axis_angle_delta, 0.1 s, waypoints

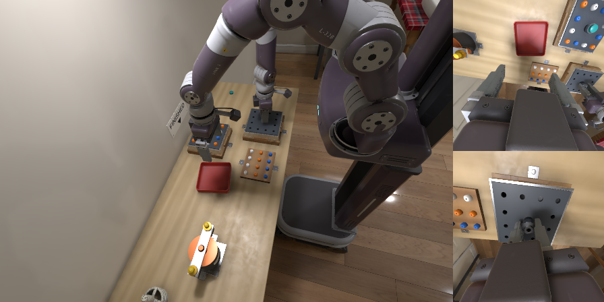R 343 -65 83, 0 0 -100, 29 -96 0, 27. L 457 238 244, 0 0 -100, 0 -100 0, 94. Base. Camera 226 624 800, 26 -54 -80, -95 -27 -12

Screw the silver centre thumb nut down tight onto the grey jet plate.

right position: 0.2 0.1 0.0; rotation: 0.01 -0.01 -1.00 42.5; gripper: 0.0
left position: -0.1 0.0 0.0; rotation: 0.18 -0.98 0.01 0.1
base: 0.0 0.0 0.0
